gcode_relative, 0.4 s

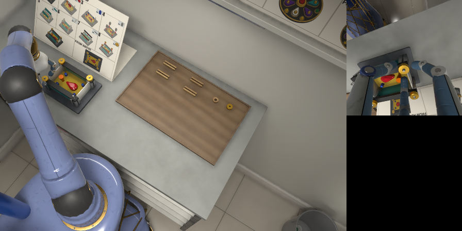R 363 432 942, 0 -1 -100, 74 67 0, 37, tips 0 -27 147, 23 13 146, -23 13 147. Base. Camera 39 -266 2079, 38 15 -91, 53 -85 7

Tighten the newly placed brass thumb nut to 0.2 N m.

G91 G1 X-0.8 Y-0.5 Z-3.1 A0.0 B0.0 C0.0 S34.1
M100 (thumb) 0.0 3.1 0.0
M100 (index) -2.1 -1.0 0.0
M100 (middle) 1.5 -1.1 0.6
